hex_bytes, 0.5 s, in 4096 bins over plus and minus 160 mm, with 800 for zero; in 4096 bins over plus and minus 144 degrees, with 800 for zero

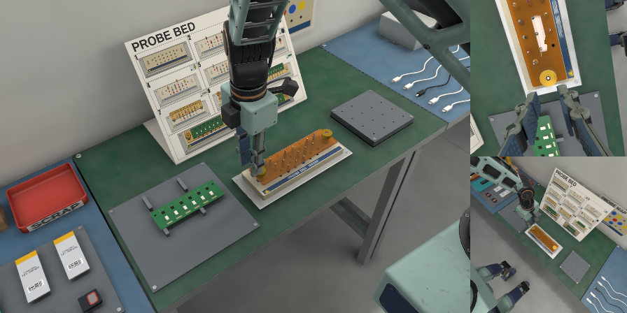R 3 591 546, 0 100 0, 58 0 -82, 28. Base. Camera 690, -4 72 69, 100 5 0

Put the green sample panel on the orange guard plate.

2966678138007FF80F85C800800800
